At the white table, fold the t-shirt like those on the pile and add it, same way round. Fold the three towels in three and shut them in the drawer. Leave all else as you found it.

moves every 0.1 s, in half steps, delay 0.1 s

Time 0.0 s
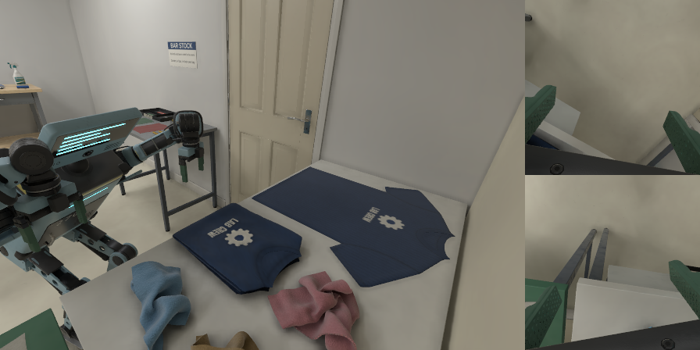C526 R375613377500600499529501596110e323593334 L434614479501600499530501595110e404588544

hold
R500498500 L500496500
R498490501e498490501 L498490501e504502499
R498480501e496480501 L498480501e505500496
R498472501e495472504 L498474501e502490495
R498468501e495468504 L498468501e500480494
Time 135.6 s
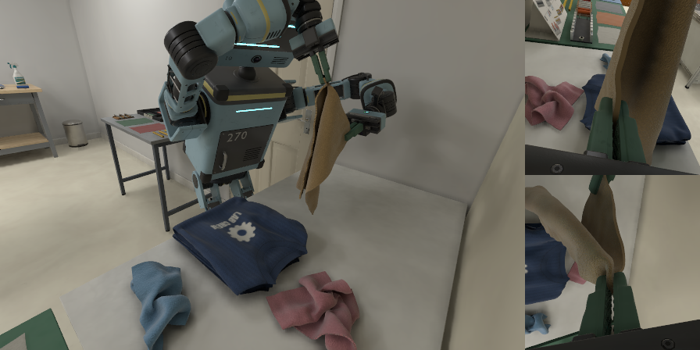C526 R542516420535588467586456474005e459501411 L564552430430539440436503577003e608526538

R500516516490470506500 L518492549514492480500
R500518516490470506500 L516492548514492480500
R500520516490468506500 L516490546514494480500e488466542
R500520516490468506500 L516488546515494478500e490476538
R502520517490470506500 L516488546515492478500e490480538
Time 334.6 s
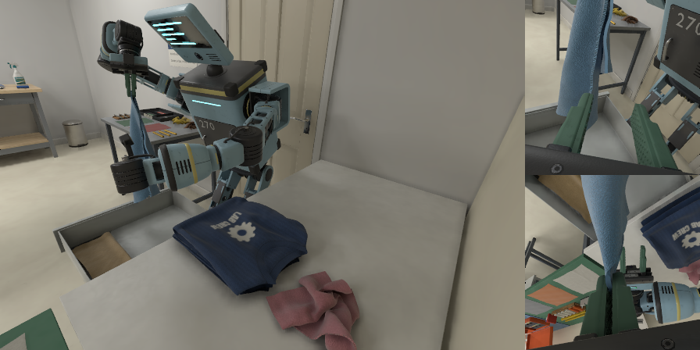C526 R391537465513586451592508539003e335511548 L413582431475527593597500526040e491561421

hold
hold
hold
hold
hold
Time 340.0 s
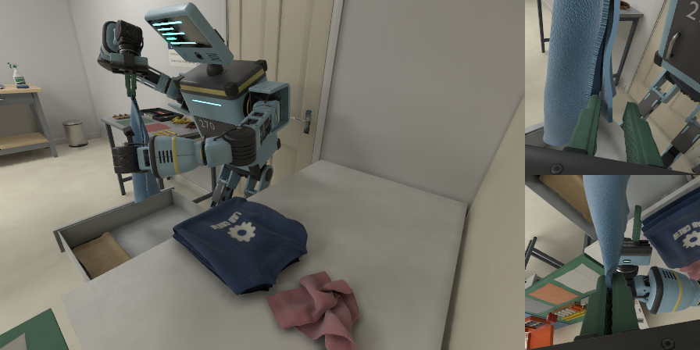C526 R391537465512586451592509539003e335510548 L403587456484534593599500517024e487561422

hold
hold
hold
hold
hold
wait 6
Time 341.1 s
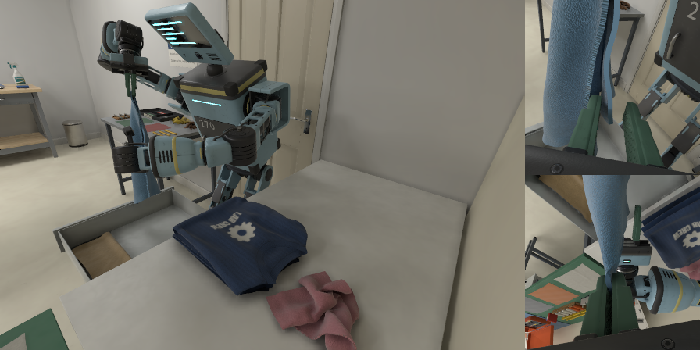C526 R391537465512586451592509539003e335510548 L403587456484534593599500517024e487561422

hold
hold
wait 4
L500500500500500500485
L497500500500500500476
hold
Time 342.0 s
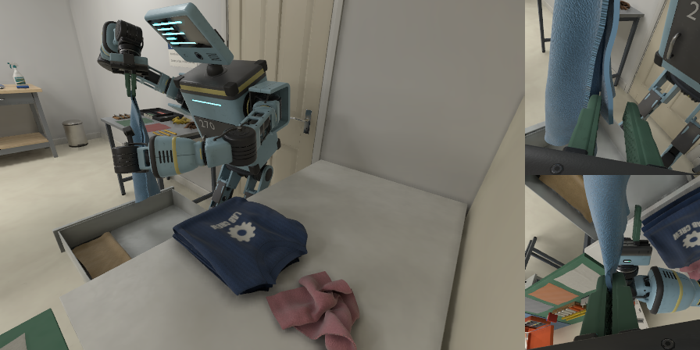C526 R391537465512586451592509539003e335510548 L403587456484534593599500517017e487561422

L500500500
hold
hold
hold
hold
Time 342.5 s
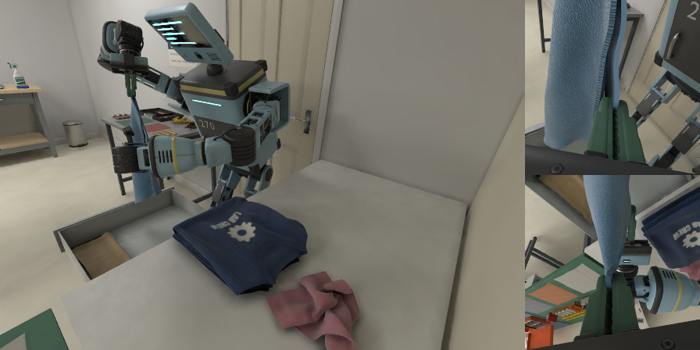C526 R391537465512586451592509539003e335510548 L403587456484534593599500517003e487561422

hold
hold
hold
hold
hold
R500500503501506499500 L503500497496498498500
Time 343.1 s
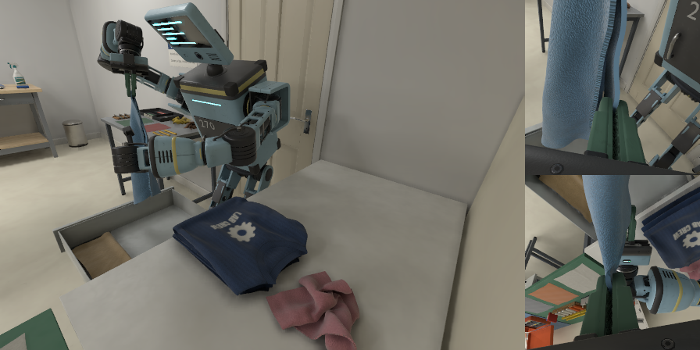C526 R391537465512586451592509539003e335510548 L403587456484534593599500517003e487561422

R498500504504514496500 L507498496494496497500e516482493
R497500506504522493500e505486506 L511494495490494495500
R496502507504528493500 L514494492489492494500
R495502510503532492500 L516492491487492493500
R495506510505534490500 L517494492487492493500
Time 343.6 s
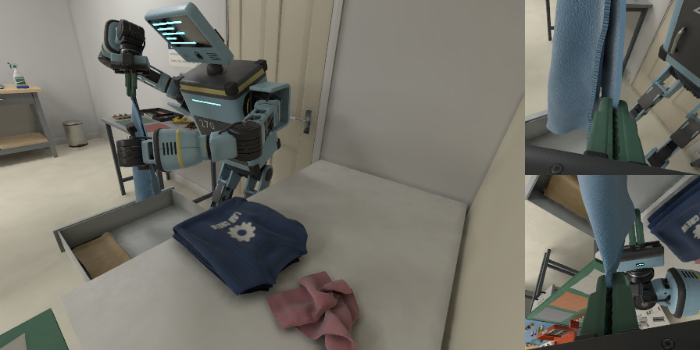C526 R391537467507587452598504521003e336508549 L406586454481542589598497522003e491557421

R494502508506534489500 L517492489485492492500
R495502510507534490500 L517492489486492491500
R497504508506536492500 L516490491486492491500
R496506507506536492500e510482505 L516490491486492491500
R496506507505534490500 L516490491485492492500
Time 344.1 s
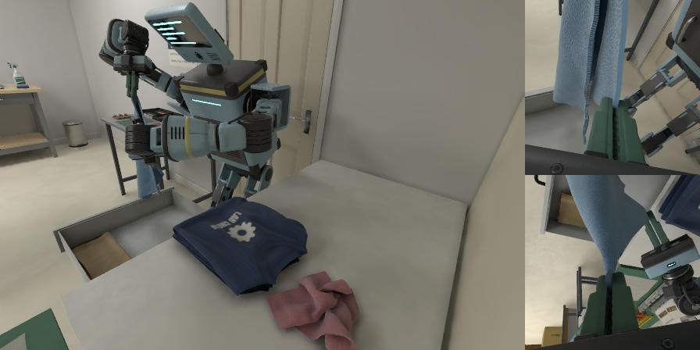C526 R389539469500589455599494488003e338505549 L410583452479554581595493530003e498550419

R497508508505534490500 L516492491486492491500
R497508508506536489500 L516490491486492491500
R497510508506536489500 L516490491486492491500
R497510508506534492500 L516490491485490492500
R497510508506534492500 L514490492486490491500
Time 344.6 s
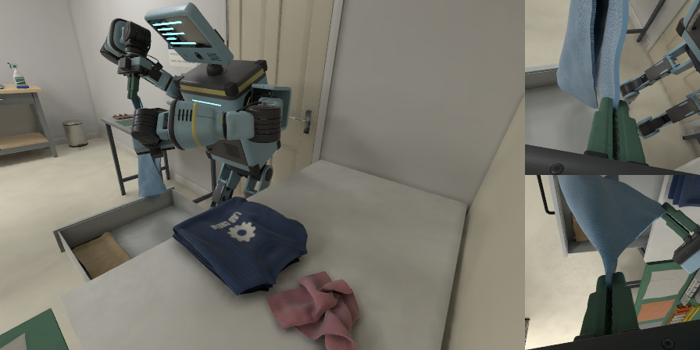C526 R388541471494591460589487457003e340502550 L415581449477566571592491538003e503543419

R496510507505536490500e502506487 L514490492486492491500
R496512507506536489500e499510487 L514492492486492491500
R497514506506534489500 L514490492486492491500
R498512507506534492500 L514490492485492492500
R500512506506534492500 L514490495485492492500
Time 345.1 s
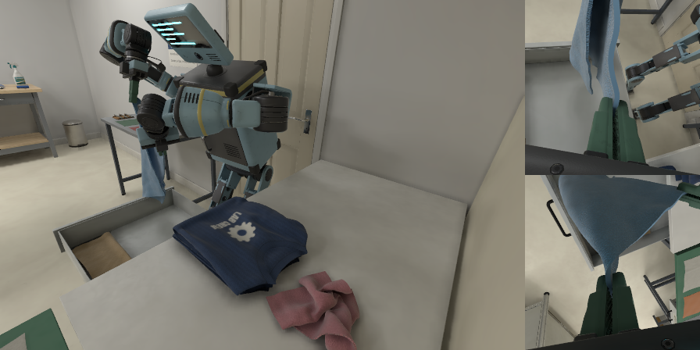C526 R387544473491594467569482430003e340503547 L418578447478577560588489547003e508536419

R500514506505536490500 L513490493486492491500e511468506
R497518506505536490500 L512490492486492491500
R498518507505534490500 L513492493486492491500
R500516506506534489500 L513490493486492491500
R501518504506534489500 L513490493486490491500
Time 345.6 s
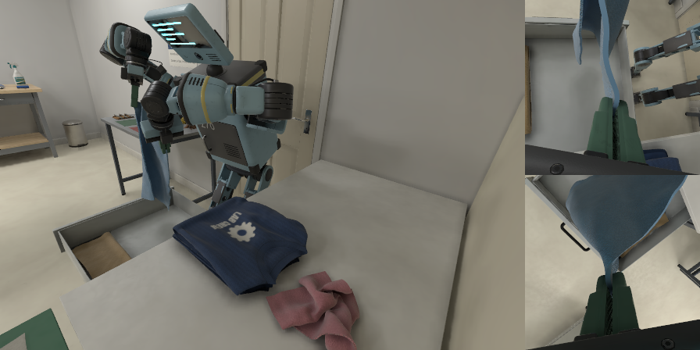C526 R387549475489596475541481411003e341502546 L422576445480586547583490554003e510529420

R501518504505534490500e504496496 L511492495485490492500
R500520506505536490500e506494497 L511492495485492492500
R500520506506536489500e504496496 L511490495487492493500
R500520503506534489500 L511492495486492491500
R501520501506534492500 L510492496486492491500
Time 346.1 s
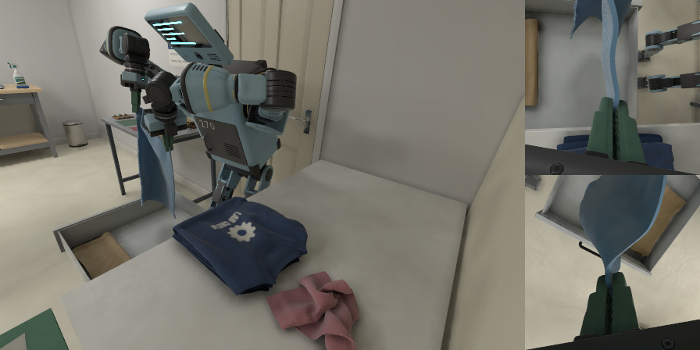C526 R387554476492598483507484402003e342501545 L425573444483592534578492562003e512523422

R503522503506534492500 L510494496486492491500
R503522503505534490500 L510492496486492491500
R503522503505536490500 L509492497485492492500
R503524503506536489500 L509490497485492492500
R503524503506534489500 L507490496486490491500
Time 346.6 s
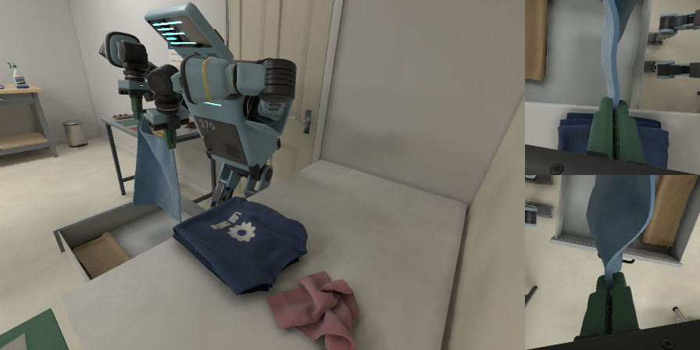C526 R388560477496599490474489404003e342503543 L428571443488597520572495569003e511517424

R501524501505534490500 L507492496486490491500
R503524500505534490500e501500499 L509494497486492491500
R504522502505534490500 L507494499487492493500
R506518500504530493500 L507492499487492493500
R504516502504524493500 L504494499489494494500
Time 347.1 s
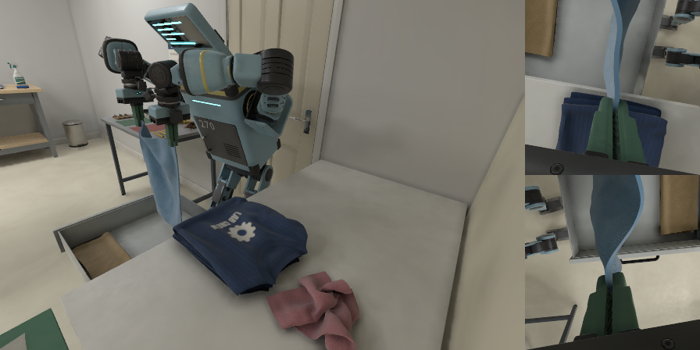C526 R389566477503600495444497417003e342504542 L430569442494600507566499575003e509511427

R503514500503518494500 L503496500493496496500
hold
R500502500500504500500
hold
hold
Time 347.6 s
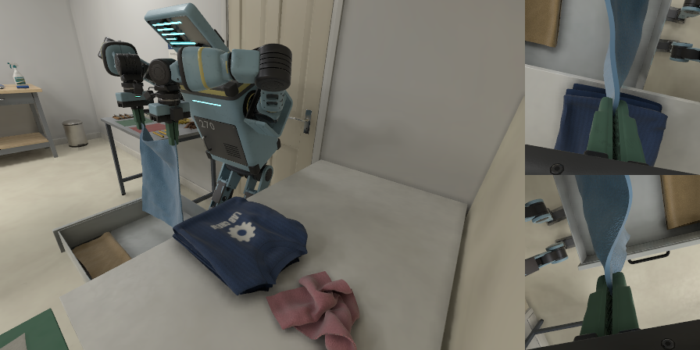C526 R389568477505600496435500424003e341505542 L430569442497600502564500577003e508509428

hold
hold
hold
hold
hold
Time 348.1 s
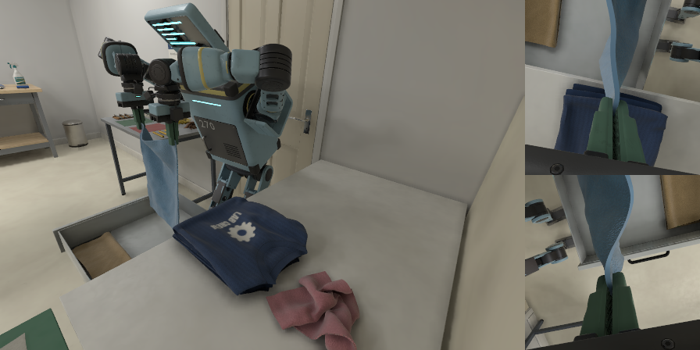C526 R389568477505600496435500424003e341505542 L430569442497600503564500577003e508509428

hold
hold
hold
hold
hold
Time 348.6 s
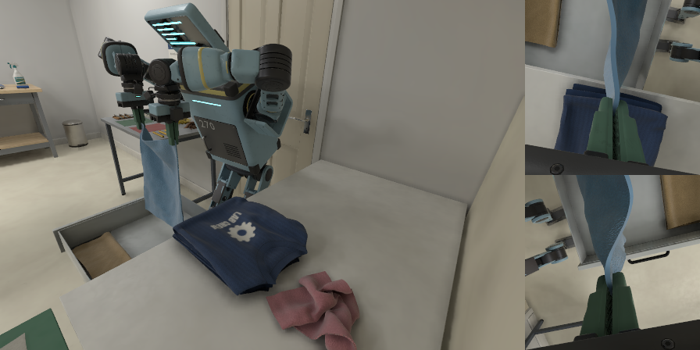C526 R389568477505600496435500424003e341505542 L430569442497600503564500577003e508509428

hold
hold
hold
hold
hold
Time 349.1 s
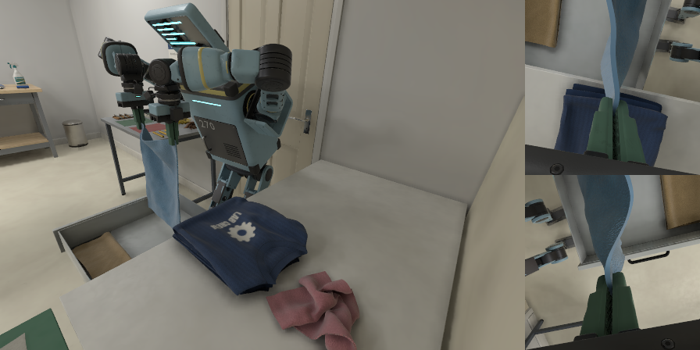C526 R389568477505600496435500424003e341505542 L430569442497600503564500577003e508509428

hold
hold
hold
hold
hold
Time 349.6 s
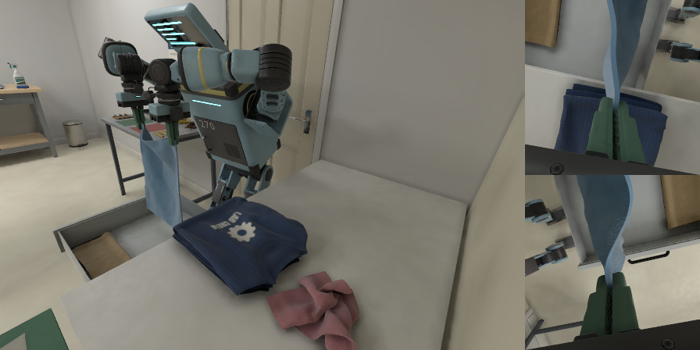C526 R389568477505600496435500424003e341505542 L430569442497600503564500577003e508509428

hold
hold
hold
hold
hold
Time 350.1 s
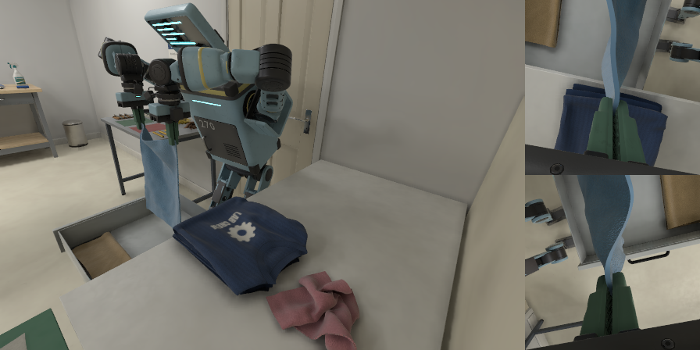C526 R389568477505600496435500424003e341505542 L430569442497600503564500577003e508509428

hold
hold
hold
hold
hold
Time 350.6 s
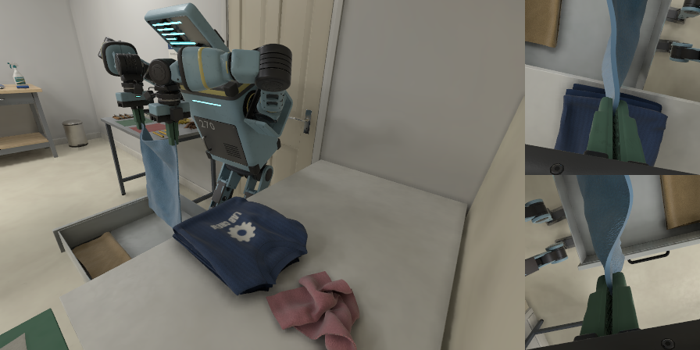C526 R389568477505600496435500424003e341505542 L430569442497600503564500577003e508509428

hold
hold
hold
hold
hold
R499502501499500496500 L503502497
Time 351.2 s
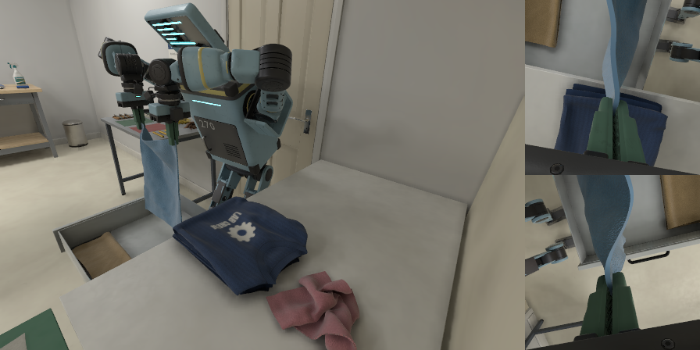C526 R389568477505600496435500424003e341505542 L430569442497600503564500577003e508509428

R496502504497500494500 L504502496
R494504505496500496500 L506504495e504498502
R493504504496500496500 L506504495e506494503
R493504504496500496500 L507504496e504498502
R493502504496500496500 L506502495e506500500
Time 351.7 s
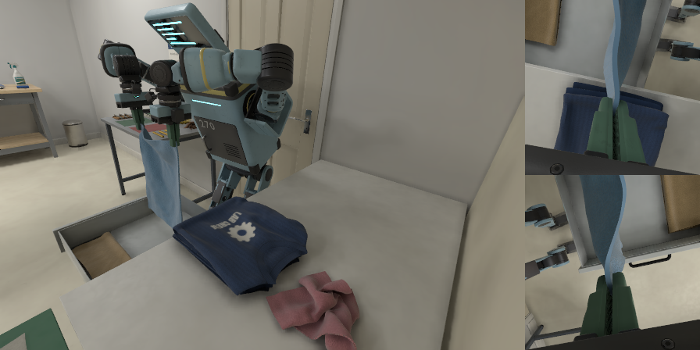C526 R388569478509599493436500424003e339507544 L432569441497600503564500577003e509509428

R497502503497500497500 L504502496499500499500e503500500
Le501502499
hold
hold
hold
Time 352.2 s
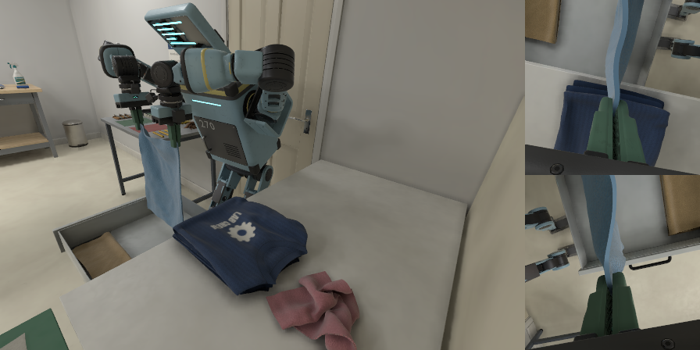C526 R387570479511599491436500423003e337508546 L432570440498600502564500576003e510509428

hold
hold
hold
hold
hold
R499500499 L499500499
